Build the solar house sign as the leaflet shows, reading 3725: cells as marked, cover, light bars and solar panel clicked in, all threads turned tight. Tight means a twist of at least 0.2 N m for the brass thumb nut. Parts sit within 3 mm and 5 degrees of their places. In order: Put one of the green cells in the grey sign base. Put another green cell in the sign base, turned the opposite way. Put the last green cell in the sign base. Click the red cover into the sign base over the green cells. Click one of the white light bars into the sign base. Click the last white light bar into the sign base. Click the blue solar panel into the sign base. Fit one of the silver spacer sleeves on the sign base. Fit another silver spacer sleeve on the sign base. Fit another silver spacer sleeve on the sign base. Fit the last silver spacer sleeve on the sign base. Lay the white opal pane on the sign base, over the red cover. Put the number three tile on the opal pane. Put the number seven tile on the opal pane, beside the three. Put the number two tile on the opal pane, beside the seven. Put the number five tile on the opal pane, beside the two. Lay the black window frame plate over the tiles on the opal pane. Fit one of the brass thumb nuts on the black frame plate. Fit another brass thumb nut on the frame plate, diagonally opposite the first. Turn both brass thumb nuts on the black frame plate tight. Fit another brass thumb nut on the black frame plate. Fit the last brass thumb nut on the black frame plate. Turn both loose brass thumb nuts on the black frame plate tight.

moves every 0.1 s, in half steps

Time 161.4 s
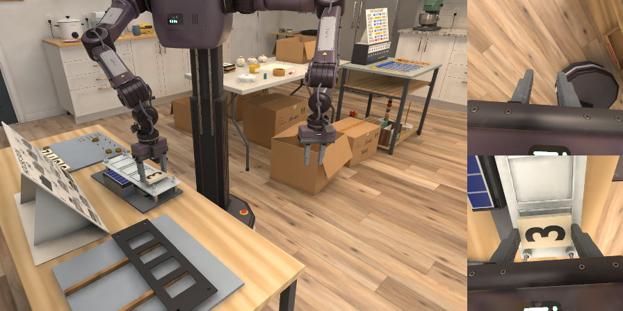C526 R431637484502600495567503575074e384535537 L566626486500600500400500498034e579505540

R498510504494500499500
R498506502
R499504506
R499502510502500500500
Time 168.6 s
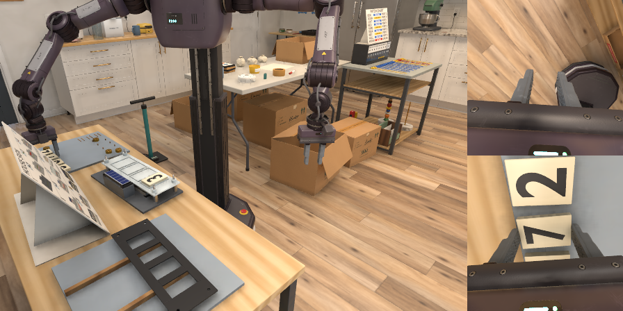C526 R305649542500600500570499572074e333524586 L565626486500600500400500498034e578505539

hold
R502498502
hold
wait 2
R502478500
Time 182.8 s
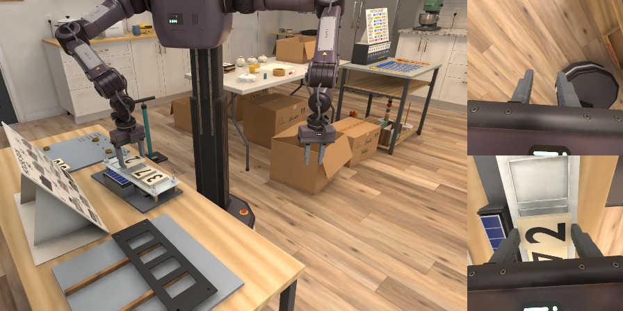C526 R406633506500600500567500574074e356532551 L566626486500600500400500498034e579504540

hold
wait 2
R498500504
R496500504
hold
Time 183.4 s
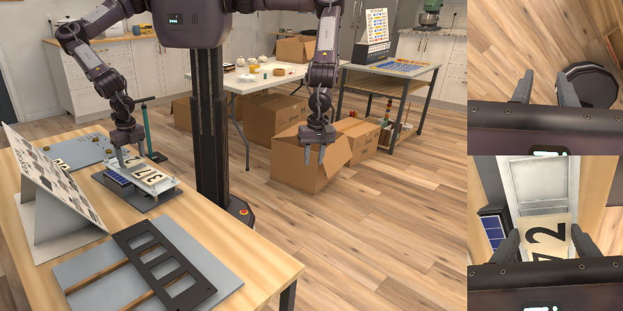C526 R406634506500600500567500574074e356532552 L566626486500600500400500498034e578505540

hold
hold
R500506500496500500500
R500514500492500499500
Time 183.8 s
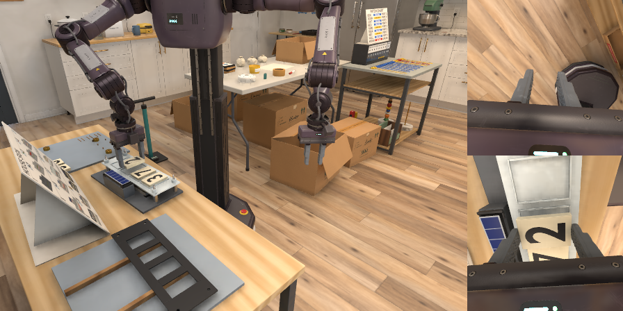C526 R406635506500600498567501574074e356532552 L566626486500600500400500498034e578505540

R498516502490500499500
R498514502492500497500
R498512502
R498508502498500500500
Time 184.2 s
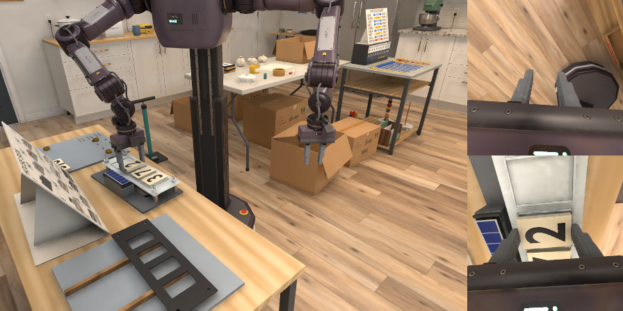C526 R406638506501600494567504574074e355534554 L565626486500600500400500498034e578505540

R499504506
R499502510
R499504508504500500500
R500504504508500501500
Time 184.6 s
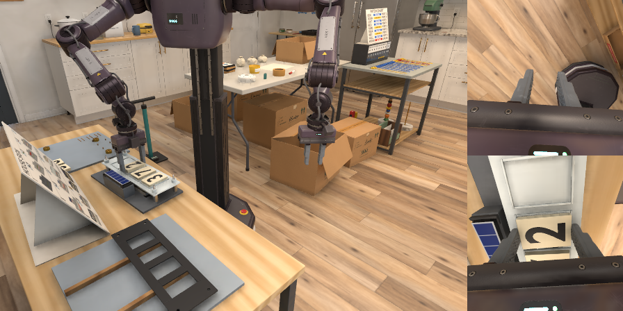C526 R406639507501600496567503574074e355534554 L566626486500600500400500498034e578505540

R498504502510500503500
R498504500508500503500
hold
hold
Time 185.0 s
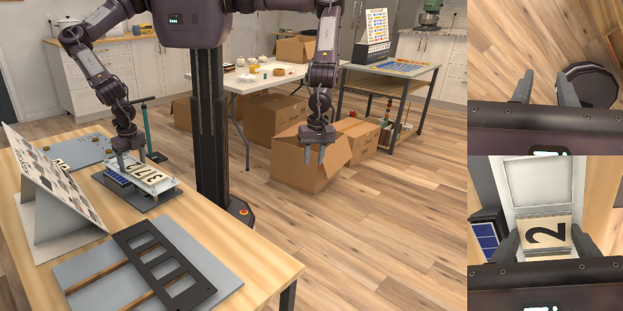C526 R406640507500600500567500574074e358535552 L566626486500600500400500498034e578505540

hold
R498500502500500500510
R498500502500500500506
hold
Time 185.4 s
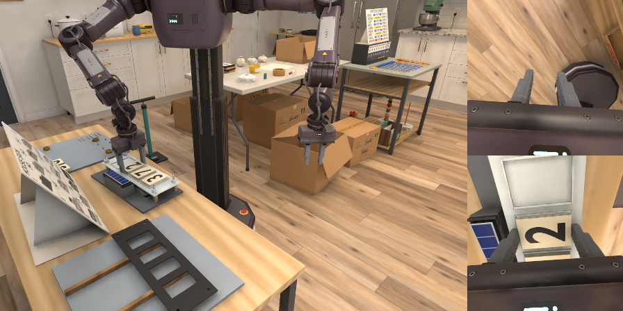C526 R406640507500600500567500574083e358535552 L566626486500600500400500498034e578505540

hold
hold
hold
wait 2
R496484504500494500500
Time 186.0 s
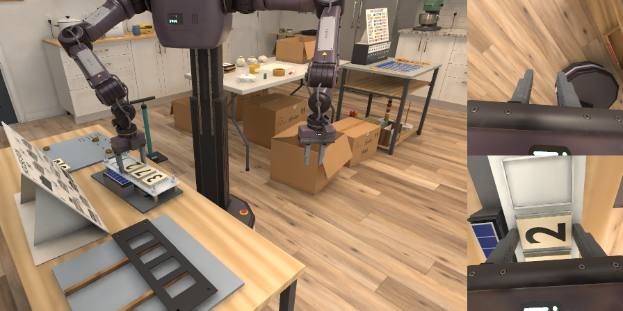C526 R406639507500600500567500574080e358535552 L566626486500600500400500498034e578505540

R490468503500486500500
R473462506500464500500
R453466510500440500500
R439474513500426500500
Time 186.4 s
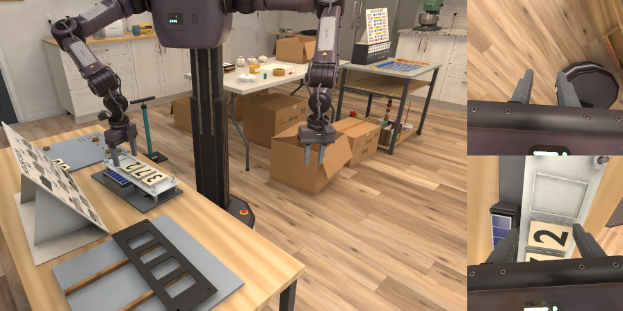C526 R398632508500600500538500592080e353529553 L566626486500600500400500498034e578505540

R429480512500420500503
R425484514500418500500e464458519
R425488514500418500500e468458519
R425492514500416500500e472464522
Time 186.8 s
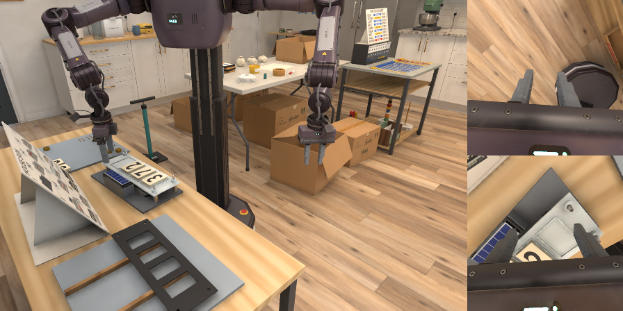C526 R382629510499600500477500597083e344520559 L566626486500600500400500498034e578505540

R425494514500416500500
R425496514500416500500
R425498514500416500500
R424500515500416500500
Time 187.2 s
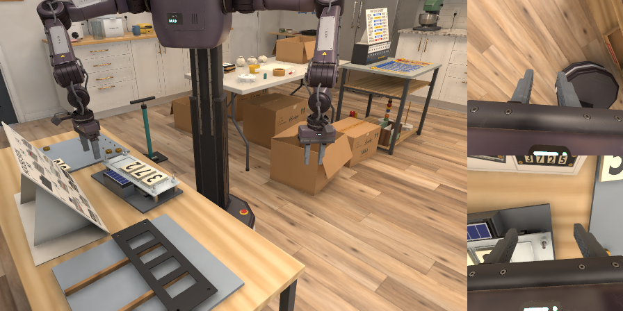C526 R366629513500600500423500564083e338514565 L566626486500600500400500498034e578504539

R425502514500418500500
R423504513500418500500e491480509
R423506513500416500500e491486513
R425508514500416500500e493496513
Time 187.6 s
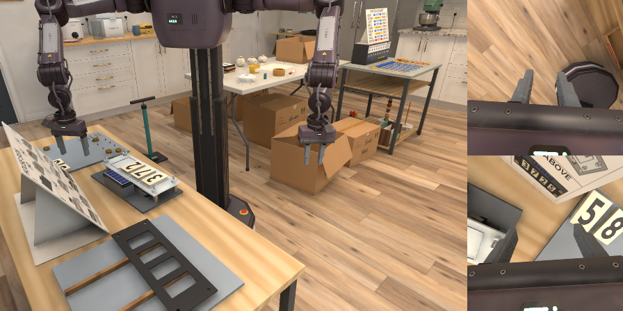C526 R349630516500600500400500506083e335510569 L566626486500600500400500498034e578505539

R425512514500416500500e495500512
R429516514500418500500e497510510
R433520512500420500500
R443524511500430500500
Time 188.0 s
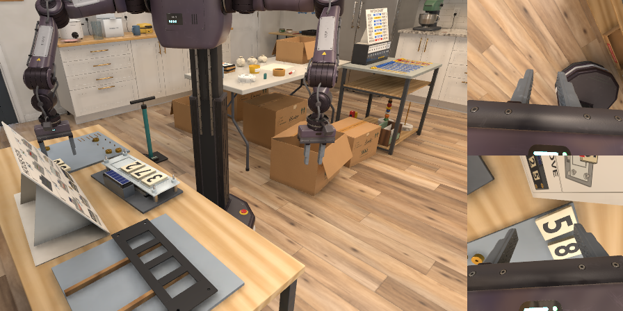C526 R334634518500600500415500448083e334511571 L565626486500600500400500498034e579505540

R457526508498442500500e507516493
R473526508498462500500e507520493
R486522505500478500500e509518489
R496512502500490500500
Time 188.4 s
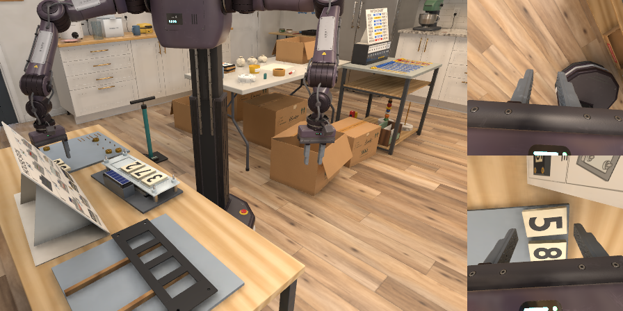C526 R328639519500600500431500427083e336514570 L565626486500600500400500498034e578505540

hold
hold
hold
hold
R500518502
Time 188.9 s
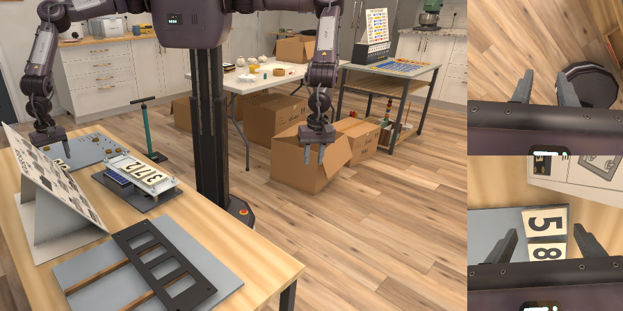C526 R328640519500600500431500428083e336514570 L565626486500600500400500498034e579505540

R500538502500498500500
R500542502
R500534502
R500520502
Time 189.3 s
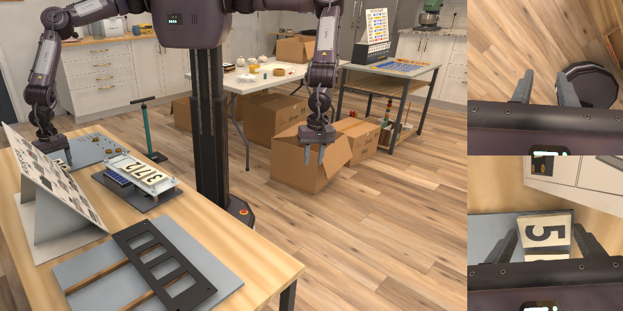C526 R328648519500600500432501427083e339520566 L565626486500600500400500498034e578505540

hold
hold
R500498502500500500460
R500498502500500500460
R500498502500500500460
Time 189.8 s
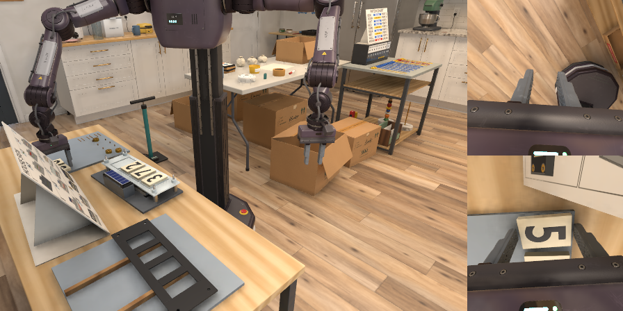C526 R328649519500600500432501427081e339521566 L565626486500600500400500498034e579505540

R498498502498500500460
R500498502498500500490
R500500502500500500490
R500500502500500500490
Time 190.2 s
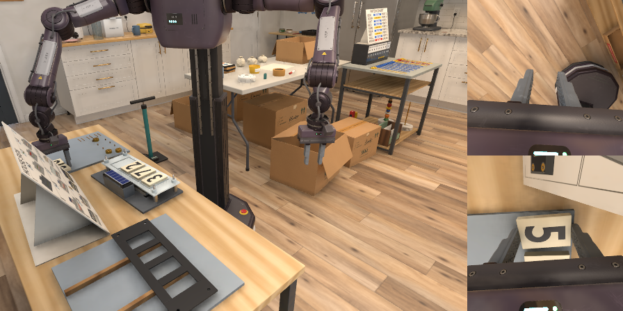C526 R328649519500600500432500427074e339520566 L565626486500600500400500498034e578505540

hold
hold
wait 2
R500480502
R504456504
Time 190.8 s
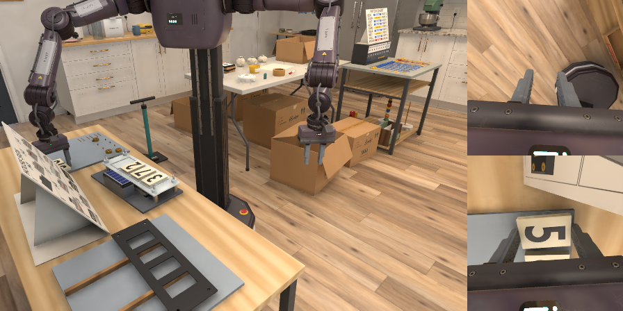C526 R328647519500600500432500427074e339519567 L565626486500600500400500498034e578505540

R521436516
R544424526e470456550
R573428534e473466552
R597442537
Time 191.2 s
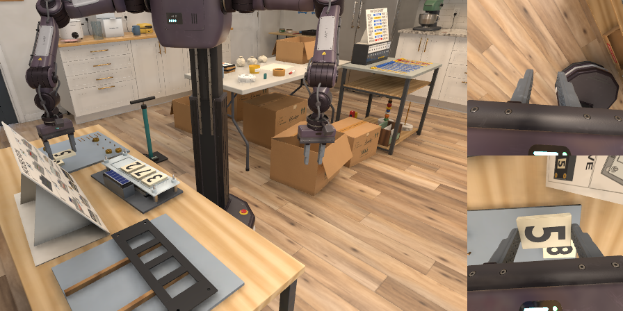C526 R338632524500600499432500427074e332510578 L565626486500600500400500498034e578504539

R612460530502498500500
R621472517
R624484505
R623492495
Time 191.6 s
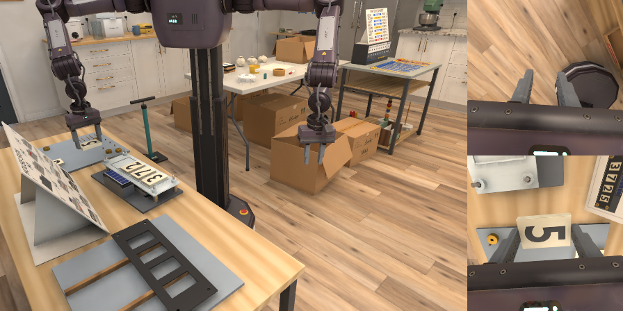C526 R363625527500600500432500426074e332509577 L565626486500600500400500498034e578505539

R620502484500498500500
R613510474e545524418
R593520468e551526422
R569526468e548526438
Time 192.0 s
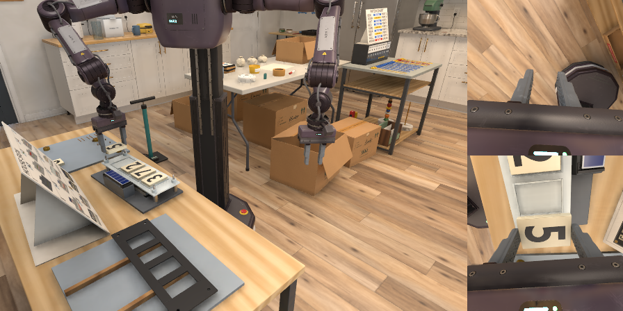C526 R388628522499600500433500426074e341515560 L566626486500600500400500498034e578504539

R540530477
R517526487
R504514496
R500504502
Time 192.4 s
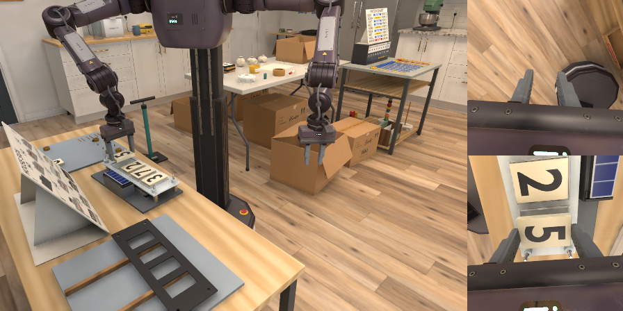C526 R394633518500600500433500426074e347519555 L565626486500600500400500498034e579505540

hold
hold
R498508498496498498500
R498516498490498497500
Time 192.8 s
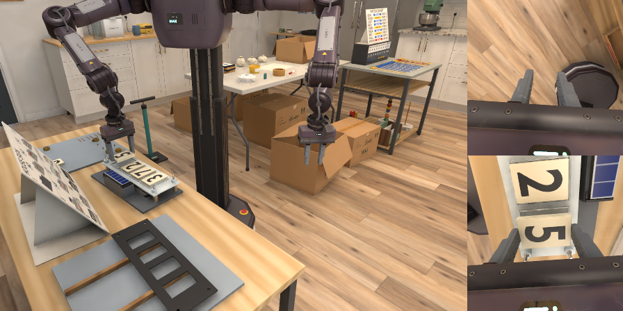C526 R394634517500600499433499425074e346519555 L566626486500600500400500498034e578505540

R498516502490500497500
R498514502492500499500
R498512502496500500500
R500508502
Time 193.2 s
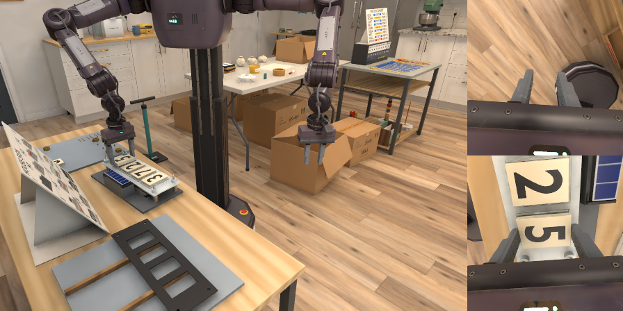C526 R393638517501600493433496426074e346521557 L565626486500600500400500498034e578505540

R499504506
R499502510
R499502508504500500500
R500504504508500501500
